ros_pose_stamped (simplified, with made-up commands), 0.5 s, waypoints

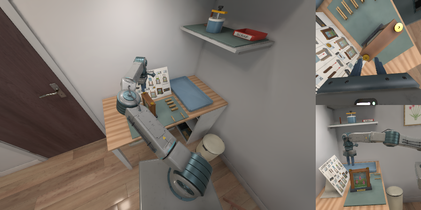R 692 156 256, 0 0 -100, -95 31 0, 36. Camera 2 139 810, 66 -9 -74, -14 -99 0
pose: {position: {x: 0.6918, y: 0.1558, z: 0.2556}, orientation: {x: 0.586, y: -0.810, z: 0.001, w: 0.000}}
gripper: {position: 0.0363}

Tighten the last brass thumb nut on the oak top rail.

pose: {position: {x: 0.6461, y: 0.1454, z: 0.2928}, orientation: {x: 0.586, y: -0.810, z: -0.001, w: 0.001}}
gripper: {position: 0.0703}
